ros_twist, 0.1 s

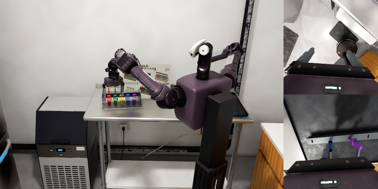R 433 -436 116, 0 0 -100, -56 -83 0, 7. L 423 355 288, 2 6 -100, -7 -100 -6, 110. Base. Camera -1078 1084 1067, 77 -48 -42, -53 -85 0

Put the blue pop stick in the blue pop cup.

right_twist: {linear: {x: 0.003, y: 0.000, z: 0.004}, angular: {x: 0.00, y: 0.00, z: 0.00}}
right_gripper: {position: 0.000}
left_twist: {linear: {x: 0.000, y: 0.000, z: 0.000}, angular: {x: 0.00, y: 0.00, z: 0.00}}
left_gripper: {position: 0.110}
cmd_vel: {linear: {x: 0.000, y: 0.000}, angular: {z: 0.00}}
